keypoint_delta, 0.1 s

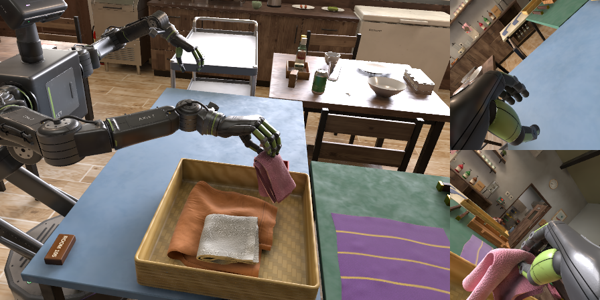R 135 459 755, 66 70 -27, 69 -71 -13, 7, tips 12 39 122, 21 60 125, 4 62 125, -13 57 122, -27 58 109. L -117 488 1430, 19 98 -5, -94 20 26, 51, tips 15 -14 124, 21 -79 125, 4 -80 125, -13 -81 121, -28 -83 109. Base. Camera 667, 3 52 85, 100 -5 0

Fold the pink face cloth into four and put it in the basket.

R502499499500499500491510502t505512496i500492497m500495498r500500500 L500500500496501501504499499t500500500i500501500m500501500r500500500l500501500
